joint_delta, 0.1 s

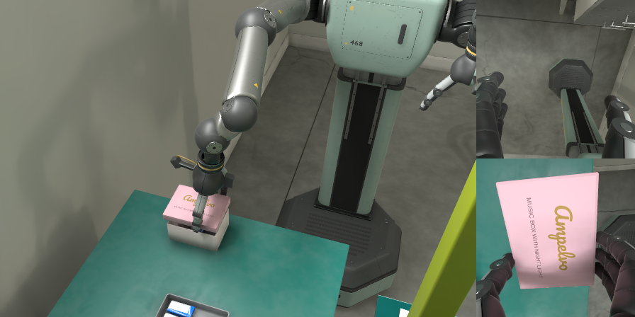R joints 105 10 -139 37 -76 40 -65, 708 -299 99, -1 -11 -99, -100 -1 1, 101, tips 0 -62 145, 23 57 147, 0 57 146, -23 57 146. L joints 156 41 -124 122 -77 46 -108, 408 220 300, 0 0 -100, 0 -100 0, 126, tips 0 76 145, 23 -74 147, 0 -74 147, -23 -74 147. Torso joints 741. Camera 1443 33 991, -70 -24 -67, -32 95 0

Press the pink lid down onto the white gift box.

R488509514510512479512485t500504501i500499500m500497500r500497500
